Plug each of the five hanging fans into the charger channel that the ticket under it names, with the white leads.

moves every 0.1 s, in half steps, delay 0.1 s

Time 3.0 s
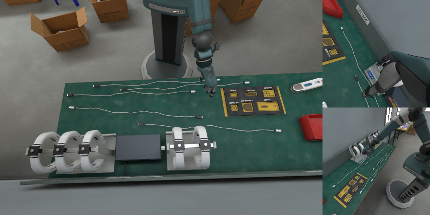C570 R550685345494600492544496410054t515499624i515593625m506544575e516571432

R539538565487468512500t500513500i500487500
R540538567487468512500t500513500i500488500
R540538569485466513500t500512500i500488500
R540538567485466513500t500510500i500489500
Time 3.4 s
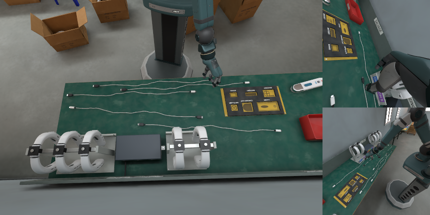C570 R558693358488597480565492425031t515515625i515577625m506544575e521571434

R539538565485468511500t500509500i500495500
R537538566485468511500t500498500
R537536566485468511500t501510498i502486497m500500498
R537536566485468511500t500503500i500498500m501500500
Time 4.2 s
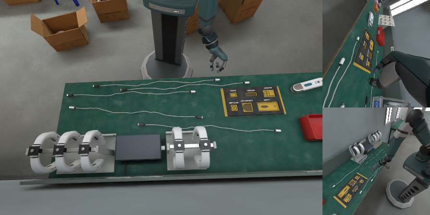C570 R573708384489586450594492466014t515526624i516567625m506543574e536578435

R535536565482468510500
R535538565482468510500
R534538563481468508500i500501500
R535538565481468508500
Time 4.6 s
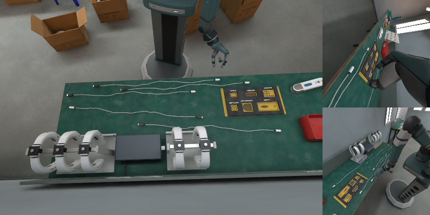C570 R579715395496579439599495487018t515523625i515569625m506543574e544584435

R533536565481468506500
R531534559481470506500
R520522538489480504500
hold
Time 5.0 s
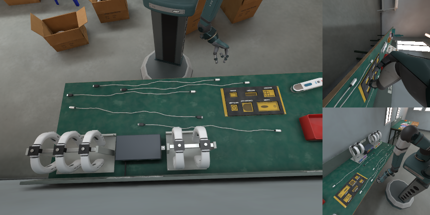C570 R586722408507569428599500510018t515523625i515570625m506543574e556594438

hold
hold
R501500502500500500500 B502500497
B507500488
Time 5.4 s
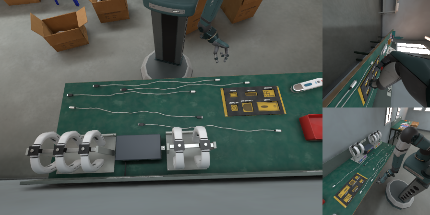C570 R586722408507569428599500510018t515523625i515570625m506543574e556595438

B514500475
R497500497 B522499462
B528499450
B534498440
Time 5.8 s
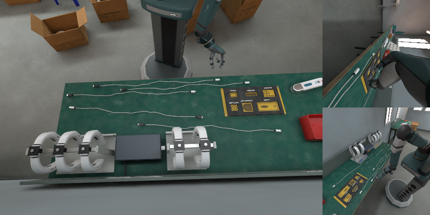C570 R576722395501569428600500502018t515523625i515570625m506543574e550595430

R497500499 B539498432
B543497427
B544497424
B545497422
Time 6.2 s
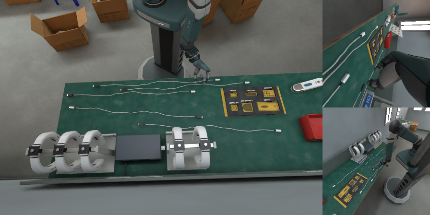C570 R542723362484569430598500479018t515523625i515570625m506543574e523595401

B544497424
B542497427
B539497432
B535498440
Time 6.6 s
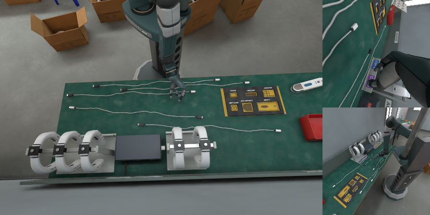C570 R505723340470570435591500458018t515523625i515570625m506543574e494595382

B529498451
B522499463
R503500501 B515499475
B507499487
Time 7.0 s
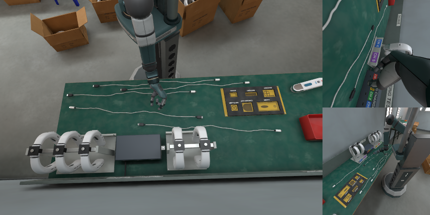C570 R483723332463570439586500448018t515523625i515570625m506543574e479595375

R503498501 B499499493
R503498501 B492499491
B485500481
R498500501 B479500470
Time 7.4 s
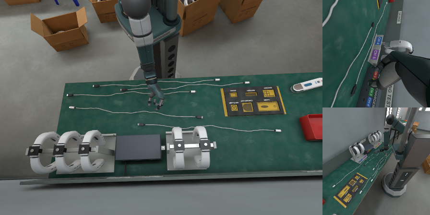C570 R482722332461570439584500446018t515523625i515570625m506543574e477595375

R498500501 B472500461
B465501453
B459502444
B454502438
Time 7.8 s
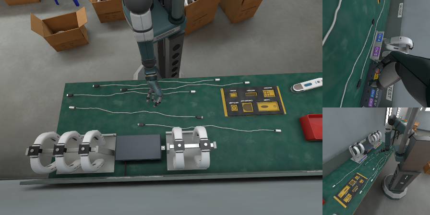C570 R478722340453569445576500435018t515523625i515570625m506543574e479595383

R498500501 B449503433
B445504427
B441504422
R498500501 B438505420
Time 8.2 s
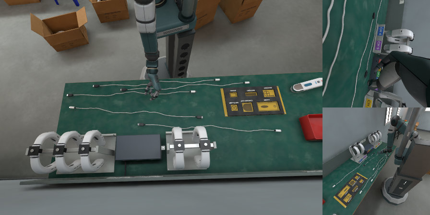C570 R474723352443569456561500421018t515523625i515570625m506543574e484595394

B436505417
B434506415
B433506414
B434506416
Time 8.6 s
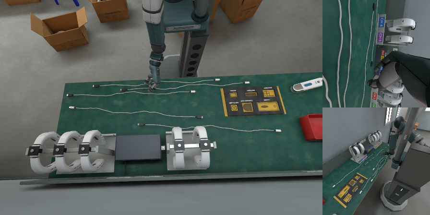C570 R472722368434569472540500408018t515523625i515570625m506543574e492595406

B435506419
B436506421
B438506423
B442505429
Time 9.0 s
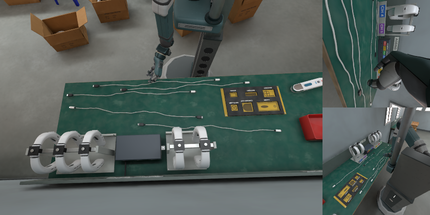C570 R475722383429569488516500401018t515523625i515570625m506543574e503595415

B446505434
B449504439
R500500500 B454504445
B460503452
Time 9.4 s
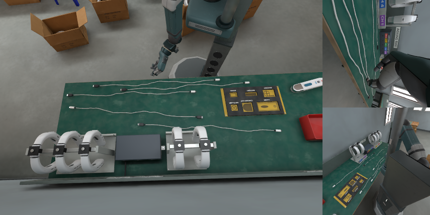C570 R480722393428569502497500400018t515523625i515570625m506543574e514595419

B467503459
R498500501 B472502468
B479502477
B486501487
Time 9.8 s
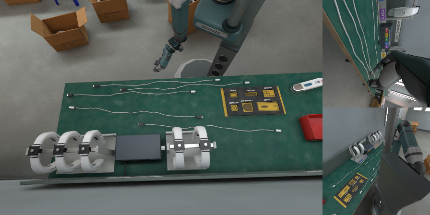C570 R484722399429569510486500401018t515523625i515570625m506543574e521595421

R499500498 B493501493
hold
hold
hold
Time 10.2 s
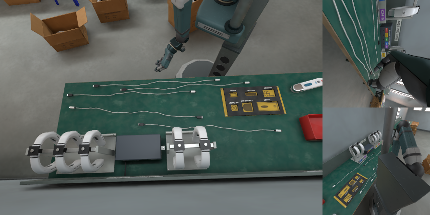C570 R485722398429569510486500401018t515523625i515570625m506543574e522595421

hold
hold
hold
hold
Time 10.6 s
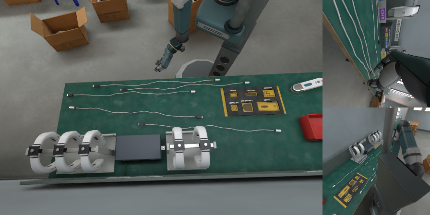C570 R485722399429569511485500401018t515523625i515570625m506543574e522595421

hold
R500500494 B500500500
R494502460500494500500
R488504422500488500500
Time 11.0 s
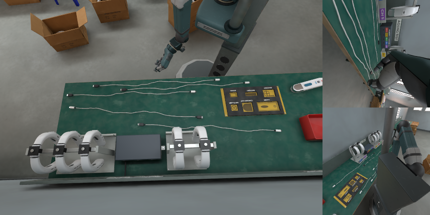C570 R484723396429570509487500401018t515523625i515570625m506543574e522595420

R486504402500484500500
R487504397500486500500
R487502399500486500500
R487502399500486500500
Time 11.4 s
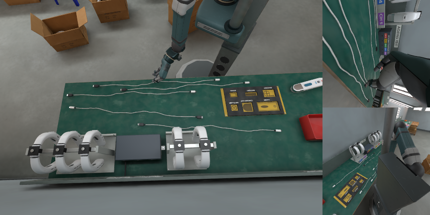C570 R481724377428570503496500400018t515523625i515570625m506543574e526596415

R489504397500488500500
R489504397498488501500
R489504399498490501500
R487504399500490500500
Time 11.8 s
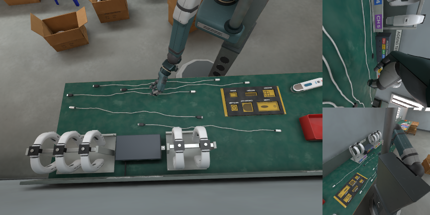C570 R477725353428569496506500400018t515523625i515570625m506543574e530602407

R489504397500490500500
R489502397498490501500
R489502399498492501500
R489504399499492498500
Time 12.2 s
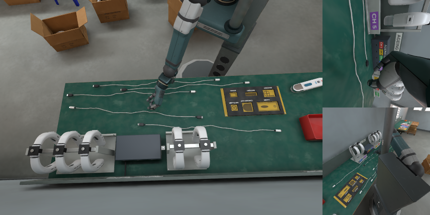C570 R474725332428569491513500401018t515523625i515570625m506543574e532611401

R490506400500492500500
R490510407498494501500
R489526432498496501500
R489542459
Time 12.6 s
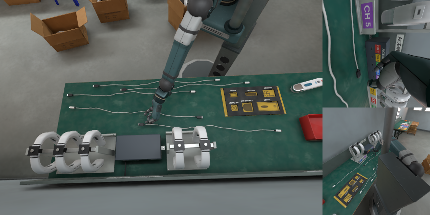C570 R471728313429570488517500401018t515523625i515570625m506543574e534624397

R493550483
R494548495
R496530501
hold
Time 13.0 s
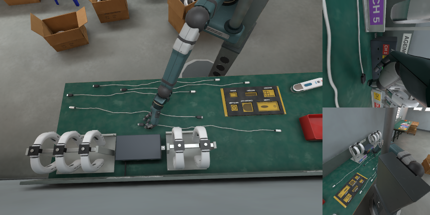C570 R469738311429569488517500401018t515523625i515570625m506543574e533635396

hold
hold
hold
R492508500500502500500
R483518499
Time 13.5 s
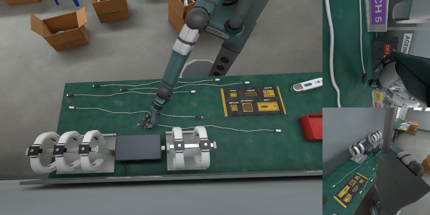C570 R468738311429569488517500401018t515523625i515570625m506543574e533636396

R481524500500502500500
R481522500500502500500
R486520502500502500500
R490518501
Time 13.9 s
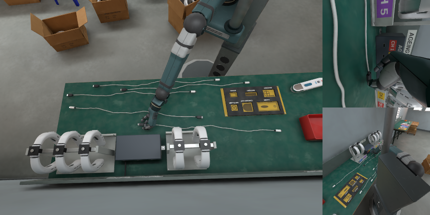C570 R465742311429569489515500401018t515523625i515570625m506543574e532642397

R494514500
R498512501
hold
Rt501500500
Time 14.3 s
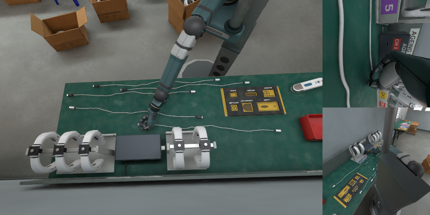C570 R464745311429569489515500401018t514523625i515570625m506543574e532646398

Rt501506500i500495500
hold
Rt501507500i500495500
Rt501506500i500494500
Rt501506500i501494500
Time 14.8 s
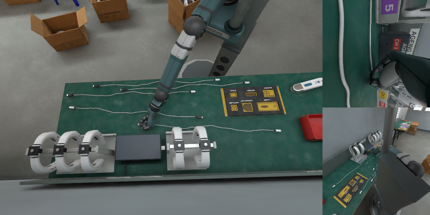C570 R464745311429569489515500401013t514528625i515567626m506543574e532646398

Rt501506500i501493500
Rt501506499i501491499
Rt501506499i501491499
Rt501505498i501491497
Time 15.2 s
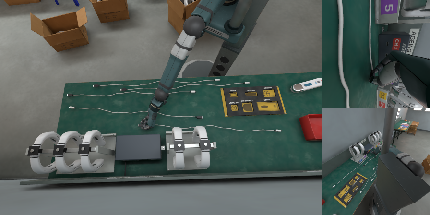C570 R464745311428569489515500401005t514534625i515564627m506543574e532646398

Rt502512496i503485495m500500497
Rt502519493i504478492
Rt503521493i504478492m500500497
Rm500500497
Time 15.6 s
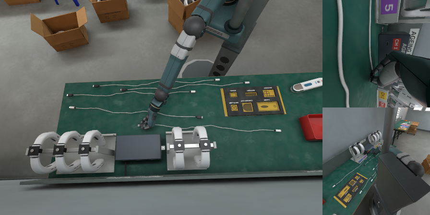C570 R464745311428569489515499401003t515535624i515562626m506544572e532646398

Rm500500497
Rm500500497
Rm500500497
hold
R501504504m500500497
R501488504
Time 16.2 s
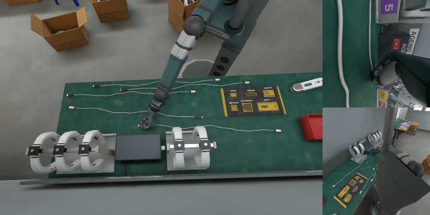C570 R464745311428569489515499401003t515535624i516562626m506544567e532646398

R503468503m500500497
R507448502t502517494i502481493
R521444506t501511497i501487496m500501498
R548454514499496498500t501509497i501489497
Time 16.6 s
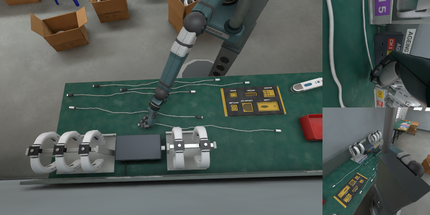C570 R465737311429569489515500401003t515535625i515562626m506544564e532635397

R574468523499494498500t502510497i502488497
R588476527500492500500i502488496
R592480528500490500500t502514496i502486496
R592482528499490498500t502516495i502485495
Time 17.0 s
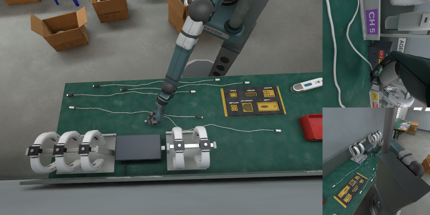C570 R481730316430570485520499402005t515534625i515561626m506545563e537619395

R594482527499490498500t502518494i503483494
R594480527499490498500t502519493i503481493
R592480528499488498500t503521492i504479492
R592482526499488498500
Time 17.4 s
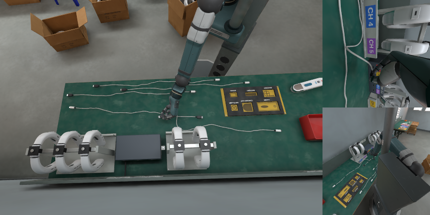C570 R501726321432570479527498404004t514534625i515561626m506545563e545607395

R587484525499488498500
R555488516
hold
R502500499t503517494i501482493
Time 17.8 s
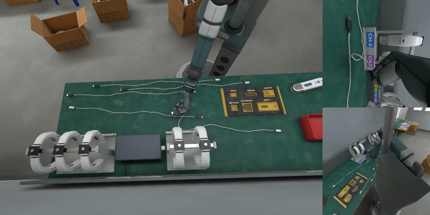C570 R515723325434570474533497406004t514535624i517561626m506545563e550602395

Rt503511497i500488496
Rt503510497i500490497
R500500500
hold
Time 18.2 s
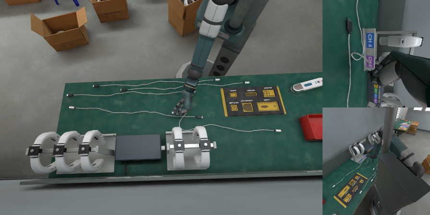C570 R515723325434571475533497406005t516534625i515562626m506545563e550602395

Rt501511497
B502500502
B506500505
B511500508
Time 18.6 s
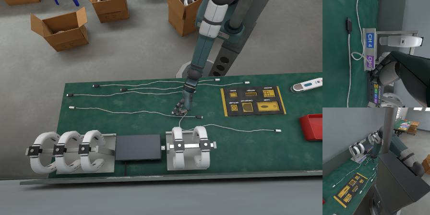C570 R515724325434571475534497406005t515534625i515562626m506545563e550602395

B516500512
B520500515
B524500519
B529501522
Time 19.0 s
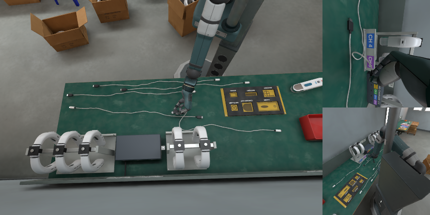C570 R515724326435571472537497407005t515534625i515562626m506545563e547602396

R502500499 B534501526
B538501528
B541501531
B545501536
